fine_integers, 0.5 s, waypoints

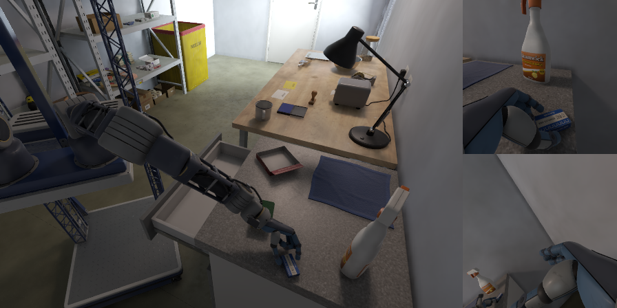R 634 -20 1167, -1 99 -14, 100 0 -5, 81, tips 13 -10 103, 18 89 104, 3 90 105, -11 90 102. L 720 611 890, 75 -8 -66, -10 -99 0, 26, tips 13 -13 105, 13 -65 106, 5 -37 62, -8 -34 55. Camera 956 361 1513, -73 26 -64, 34 94 0
63375,-1967,116652,-13266,-12737,-10968,8060,1251,-1033,10330,1776,8897,10428,329,8961,10529,-1056,8988,10219,72040,61115,89012,28217,-1481,12769,2551,1266,-1267,10478,1288,-6485,10552,501,-3670,6197,-794,-3369,5524

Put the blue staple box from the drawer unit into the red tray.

63386,-1968,116648,-13260,-12739,-10975,8060,1251,-1032,10330,1776,8897,10428,329,8961,10529,-1056,8988,10219,72582,60980,87886,28220,-1469,12787,2506,1196,-1533,10476,1206,-6381,10540,499,-3672,6283,-770,-3370,5525
